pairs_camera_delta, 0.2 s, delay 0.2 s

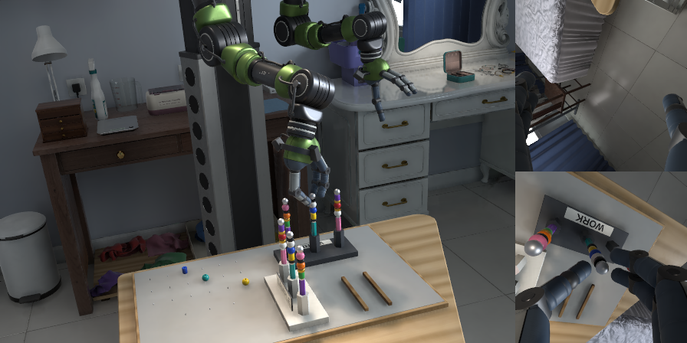R 120 51 1206, 25 82 51, 66 -53 53, 19, tips 0 -19 146, 12 18 147, -12 17 147. L 393 -193 1553, 45 86 -23, -34 40 85, 126, tips 0 75 145, 12 -74 147, -12 -74 147. Base. Camera 670, -9 -93 -37

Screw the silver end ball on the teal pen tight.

R: position x=+2 y=+0 z=-1 rotation rx=-5.5 ry=-53.7 rz=-21.2 thumb thumb_x=+0 thumb_y=+0 thumb_z=+0 index index_x=+0 index_y=+0 index_z=+0 middle middle_x=+0 middle_y=+0 middle_z=+0 | L: position x=+0 y=+0 z=+0 rotation rx=+0.0 ry=+0.0 rz=+0.0
